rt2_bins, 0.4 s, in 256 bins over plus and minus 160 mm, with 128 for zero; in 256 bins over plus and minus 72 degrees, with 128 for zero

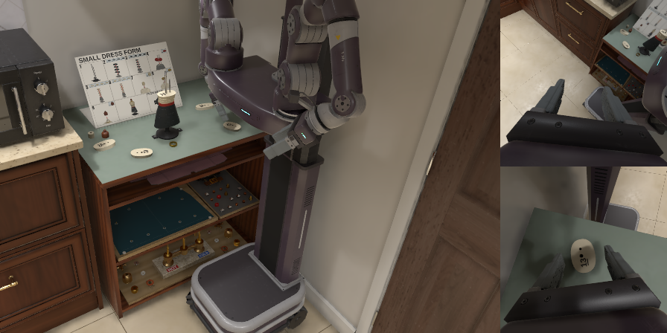R -122 -385 867, -22 50 -84, 91 42 1, 75. L 251 331 1234, 42 -58 -70, -82 -58 -1, 69. Base. Camera 941 1085 1884, -52 -63 -58, -80 59 7

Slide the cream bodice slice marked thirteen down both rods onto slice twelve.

0 122 133 101 128 128 129 51 128 128 128 128 128 128 67 128 128 128
